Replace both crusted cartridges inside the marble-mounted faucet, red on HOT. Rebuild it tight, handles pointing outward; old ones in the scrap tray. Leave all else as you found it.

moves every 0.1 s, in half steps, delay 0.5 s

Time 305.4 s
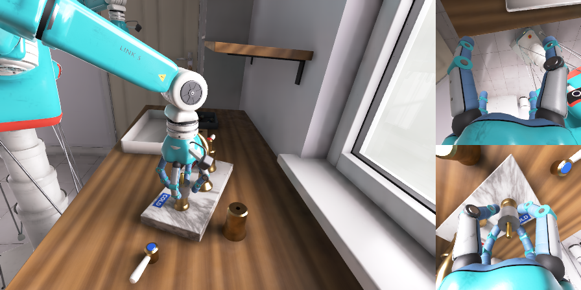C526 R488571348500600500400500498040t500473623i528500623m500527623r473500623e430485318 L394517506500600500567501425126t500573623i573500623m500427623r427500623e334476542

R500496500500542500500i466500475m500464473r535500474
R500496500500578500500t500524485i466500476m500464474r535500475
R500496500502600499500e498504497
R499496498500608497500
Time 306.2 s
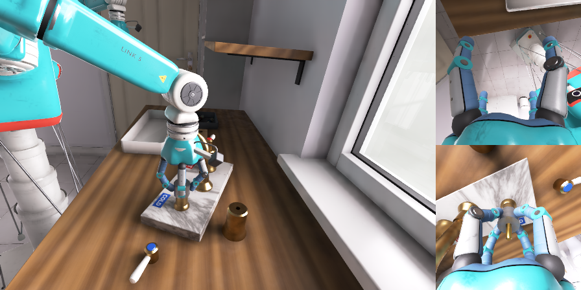C526 R488572348499600500400499497028t500479621i521500621m500521622r479500622e430485318 L394517506500600500567501425126t500573623i573500623m500427623r427500623e334476542

R500494500500610500500
R500494500500610500500
R500496500502610499500e498504497
R500494500502610499500
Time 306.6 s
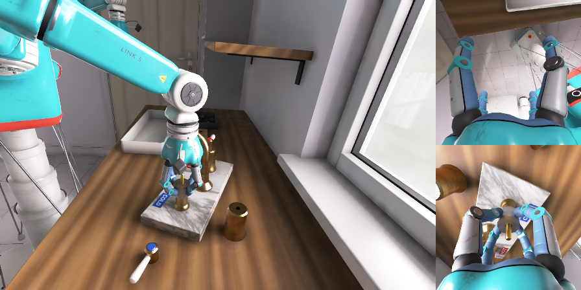C526 R488572348500600500430500572028t500479621i521500621m500521622r479500622e430485318 L394517506500600500567501425126t500573623i573500623m500427623r427500623e334476542

R500494500500610500500
R500494500500612500500
R500494500500612497500
R500494500500608497500
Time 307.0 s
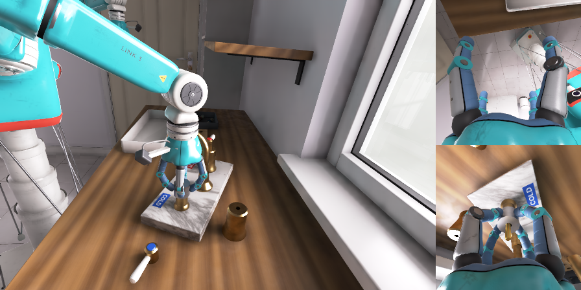C526 R488572348500600500506500600028t500479621i521500621m500521622r479500622e430485318 L395517506500600500567501425126t500573623i573500623m500427623r427500623e334476542

R500494500502604499500
R500494500500594500500
R500494500500556500500
R500494500500520500500
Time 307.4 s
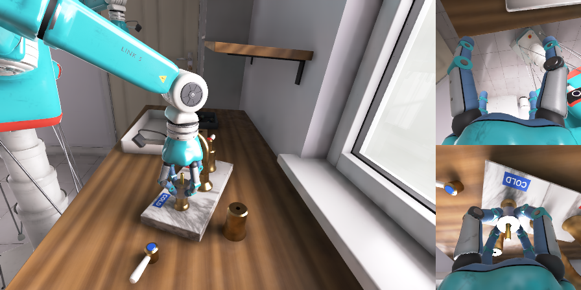C526 R488572348500600500585500553028t500479621i521500621m500521622r479500622e430485318 L394517506500600500567501425126t500573623i573500623m500427623r427500623e334476542

hold
hold
Rt500519489i473500484m500471482r528500483
R500494500500496497500t500507497i490500496m500489496r510500496
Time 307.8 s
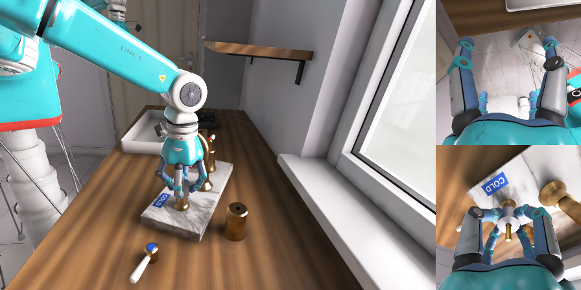C526 R488572348500600500599500489028t500479621i521500621m500521622r479500622e430484319 L394517506500600500567501425126t500573623i573500623m500427623r427500623e334476542

R500494500499488498500t500499500i501500500m500501500r499500500
R500494500500478500500t500498500i502500500m500502500r498500500
R500496500500452500500t500497500i503500500m500503500r498500500
R499496498500424500500r498500500e498506497
R499498498498406501500m500502500
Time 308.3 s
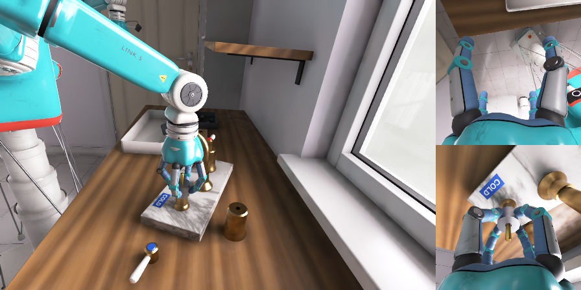C526 R488572348500600500598500480029t500479621i521500622m500521622r479500622e430484319 L394517506500600500567501425126t500573623i573500623m500427623r427500623e334476542

R499498498498396501500
R499498498498390501500
R499498498500390500500i501500500m500502500r499500500
R499498498500390500500
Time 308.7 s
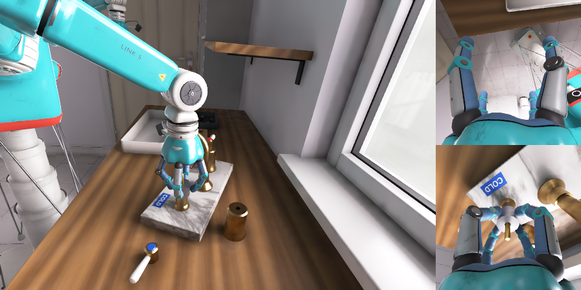C526 R488571348500600500600500500034t500476622i523500622m500523623r476500622e430484319 L394517506500600500567501425126t500573623i573500623m500427623r427500623e334476542

R499498498498390501500t500499500i501500500m500502500r499500500
R497498500498390501500t500498501i502500501m500502500r498500500
R498498501500390500500e499506496
R499498498500390500500t500498501i502500501
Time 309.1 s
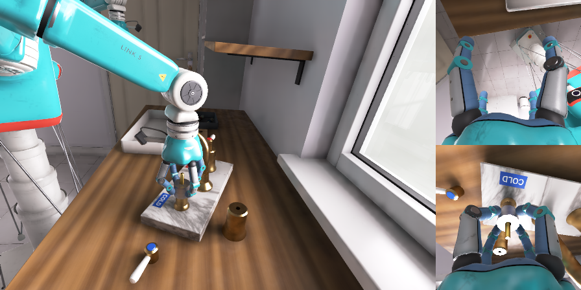C526 R488571348500600500572500570037t500475622i525500622m500525623r475500622e430485318 L394517506500600500567501425126t500573623i573500623m500427623r427500623e334476542

R499498498500390500500
R499498498498390501500t500499500r499500500
R500496500498390501500t500499500i501500500
R500498500500390500500
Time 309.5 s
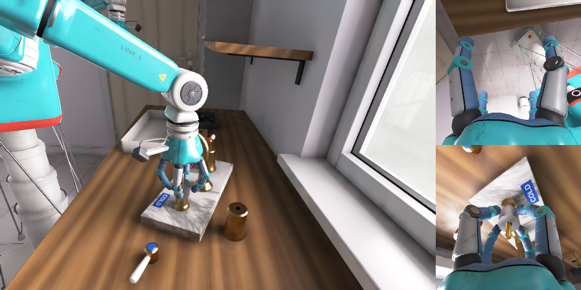C526 R488571348500600500496500600040t500474622i526500622m500527623r474500623e430484318 L394517506500600500567501425126t500573623i573500623m500427623r427500623e334476542

R497498500500392500500t500504500i496500500m500497500r503500500
R497498500500400500500t500511500i489500500m500489500r511500500
R499498498500416500500t500511500i489500500e498506497
R500498500500450500500t500503499i495500498m500495499r504500499
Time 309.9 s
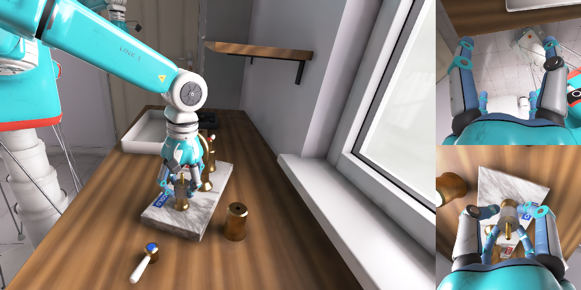C526 R488571348500600500423500564042t500472623i528500623m500528623r472500623e430485318 L394517506500600500567501425126t500573623i573500623m500427623r427500623e334476542

R500498500500482500500t500511494i483500491m500483492r516500492
Rt500521487i469500480m500470480r529500481
R500498500500506500500t500527482i463500472m500463472r536500473
R500498500499542498500i464500473m500464473r535500474
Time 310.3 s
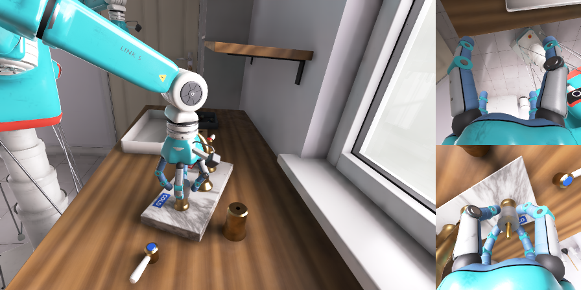C526 R488572348500600500401500489036t500476623i525500623m500525623r475500623e430485318 L394517506500600500567501425126t500573623i573500623m500427623r427500623e334476542

R500496500500580497500i464500474m500465474r534500476
R499496498502600499500t500525484
R500496500502606499500
R500496500500610500500
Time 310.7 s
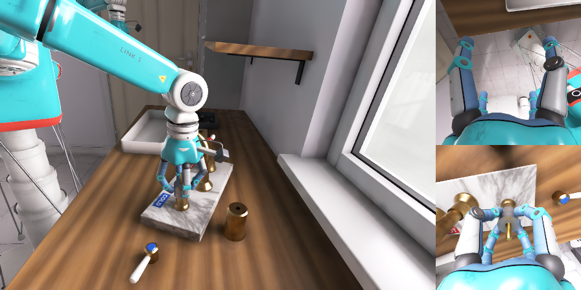C526 R488572348500600500405500468029t500479622i521500622m500522622r479500622e430486318 L394517506500600500567501425126t500573623i573500623m500427623r427500623e334476542

R500496500502610499500
R500496500502610499500
R500496500502610499500e498504497
R500496500500610500500
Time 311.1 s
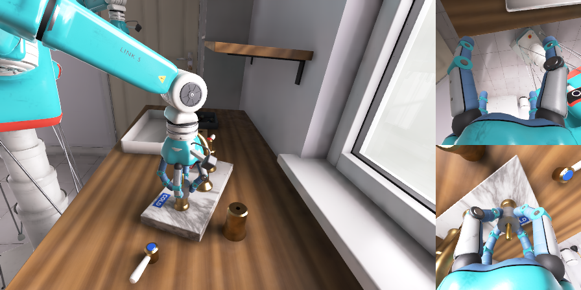C526 R488572348500600500402500517028t500480622i521500622m500521622r479500621e430485318 L394517506500600500567501425126t500573623i573500623m500427623r427500623e334476542

R500496500502610499500
R500496500502610499500
R500494500502612499500
R500494500500610500500
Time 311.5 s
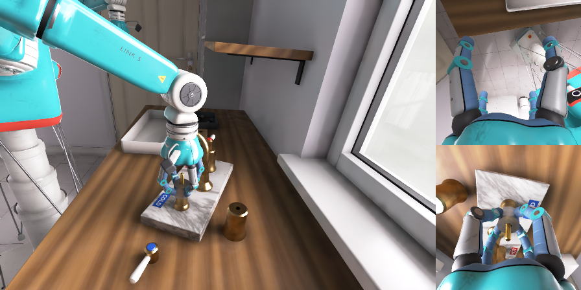C526 R488572348500600500446500584028t500480622i521500622m500521622r479500621e430485318 L394517506500600500567501425126t500573623i573500623m500427623r427500623e334476542

R500494500500610500500
R502494499500610497500
R502494499500610497500e498504497
R502494499502606499500
